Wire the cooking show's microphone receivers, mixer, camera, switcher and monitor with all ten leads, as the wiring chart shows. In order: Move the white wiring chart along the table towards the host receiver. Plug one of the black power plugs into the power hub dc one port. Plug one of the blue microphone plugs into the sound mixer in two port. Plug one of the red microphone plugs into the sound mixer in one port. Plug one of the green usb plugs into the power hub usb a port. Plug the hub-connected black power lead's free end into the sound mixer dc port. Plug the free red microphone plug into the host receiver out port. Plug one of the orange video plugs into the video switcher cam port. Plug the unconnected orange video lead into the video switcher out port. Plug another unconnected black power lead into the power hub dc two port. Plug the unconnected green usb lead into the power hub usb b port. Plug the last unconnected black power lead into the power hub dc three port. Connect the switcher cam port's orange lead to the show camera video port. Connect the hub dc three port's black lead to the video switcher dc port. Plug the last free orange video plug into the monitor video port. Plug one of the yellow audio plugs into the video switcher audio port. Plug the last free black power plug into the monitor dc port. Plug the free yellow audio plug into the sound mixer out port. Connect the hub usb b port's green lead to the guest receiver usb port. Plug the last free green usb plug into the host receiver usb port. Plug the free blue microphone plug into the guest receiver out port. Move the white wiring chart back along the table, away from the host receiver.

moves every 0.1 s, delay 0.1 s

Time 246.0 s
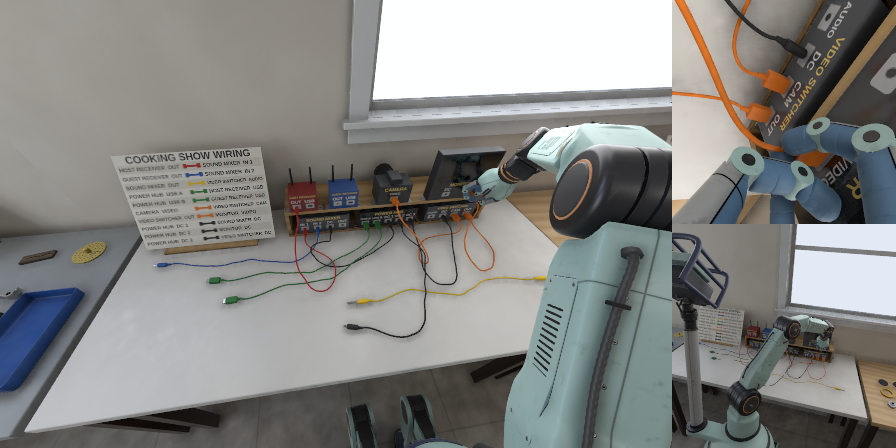C544 R612615393494592539489461591014t500528599i508503632m491504632e575533296 E492545

Ri494501497m506501497
Rt500490515i501502501m500502501
R501500498t500463532i505505501m496504501
R501500496t500465528i506505500m495504501
R500500496t500473518
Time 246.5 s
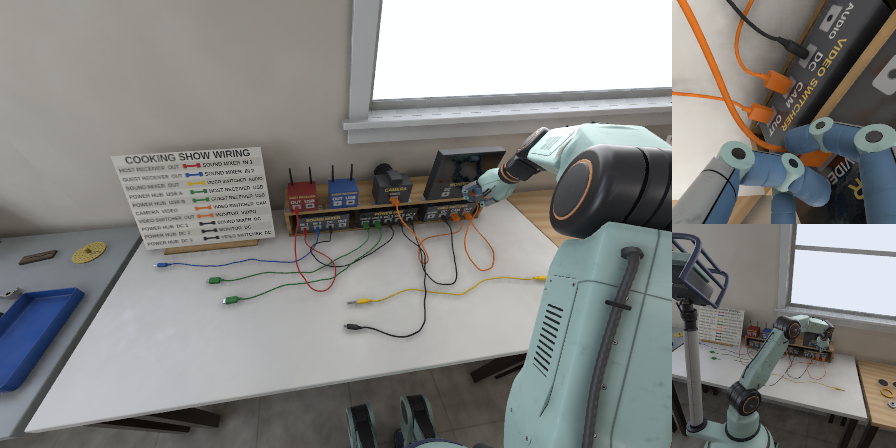C544 R613615393494592539489461591006t500508621i511506633m489506633e575532296 E492545

R500497496t500482509i501501500m499501500
R501489494499504501500t500486506i499499500m501500500
R501482491498508501500t500489504m501499500
R502481484497512501500t500497501
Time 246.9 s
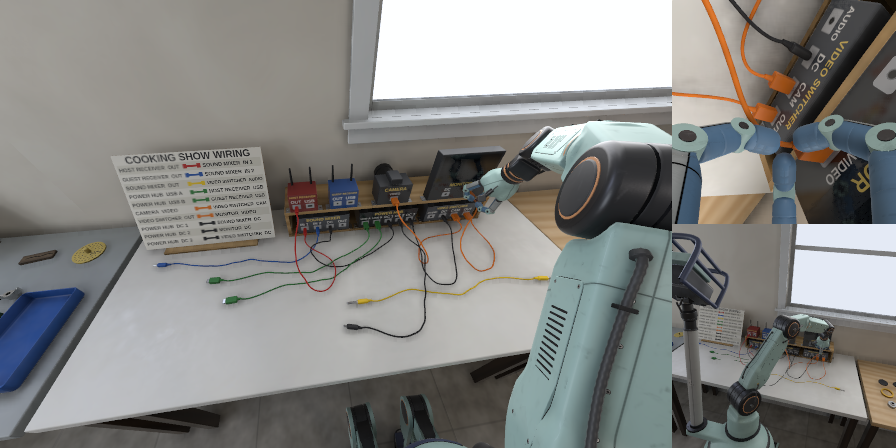C544 R613611390495592538493462592015t500483634i513508633m487508633e574529293 E492545

R503485478496515501500t500503499
R507494476495517501500
R511503477495517501500t500503499
R514510479496517501500t500502499
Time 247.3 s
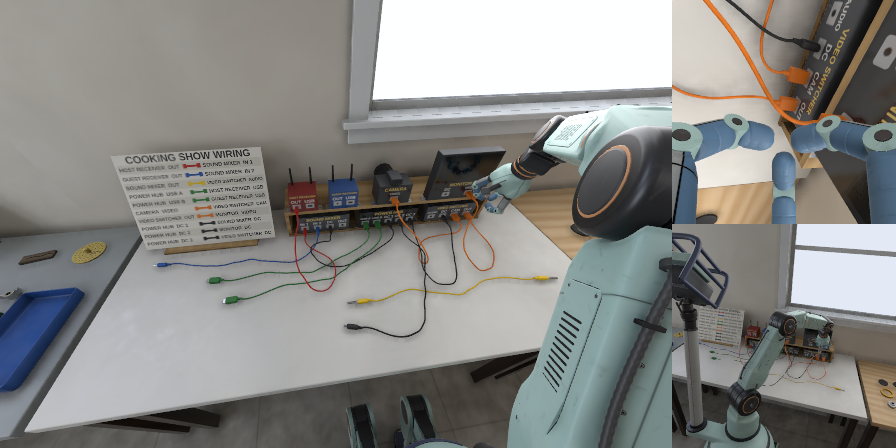C544 R615607381502594533516467593014t500484633i512507632m487507633e571524288 E492545

R516512480497518500500
R517512479497518500500
R516512479497517500500
R517512480498517499500
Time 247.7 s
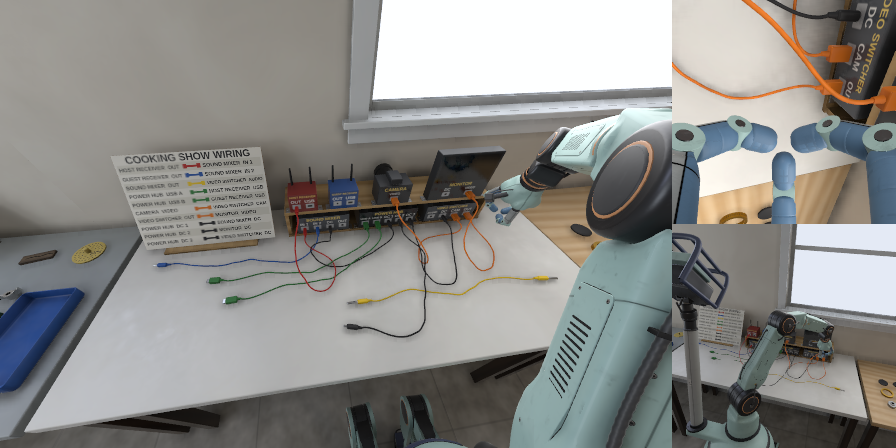C544 R622612371509596527540471587013t500486632i512507632m487507633e571523285 E492545

R517512480498517499500
R517512479498518499500
R516512479499518499500
R517512479499518498500
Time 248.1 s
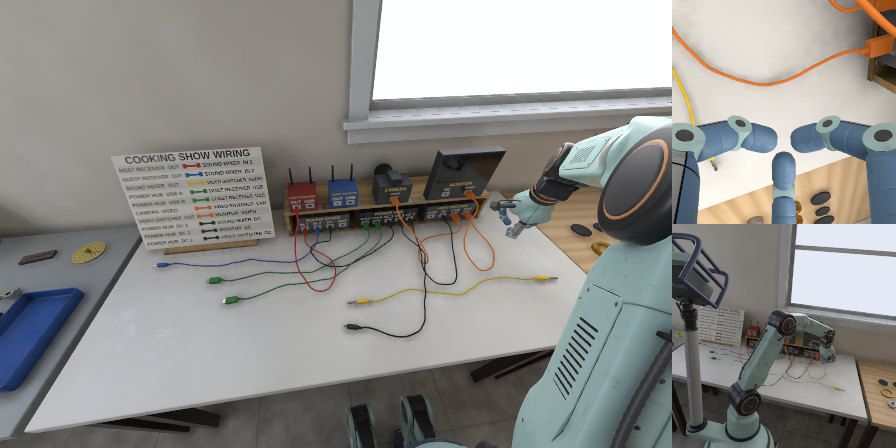C544 R630617362517596521562473574013t500486632i512507632m487507633e572522284 E492545

R517511480499518498500
R516512480500517498500
R517513480500517497500
R517512480500518497500
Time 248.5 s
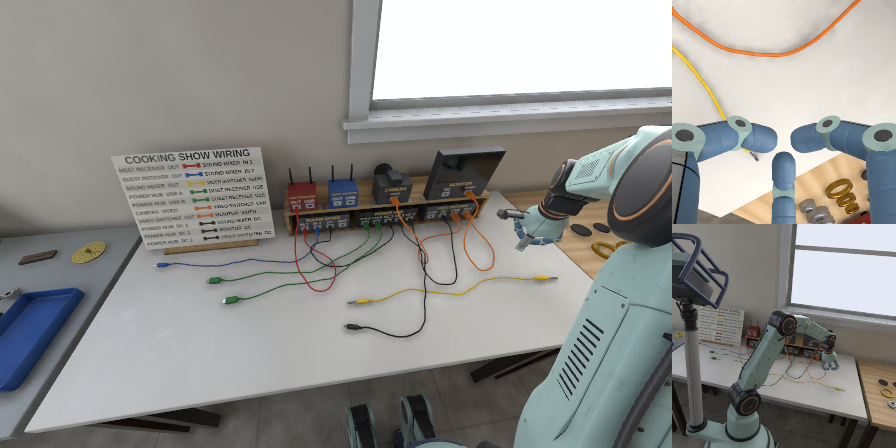C544 R637623353524596516578471555013t500486632i512507632m487507633e574522283 E492545

R517512480501518497500
R516514480501517497500
R516516482502517496500
R514520484502517496500
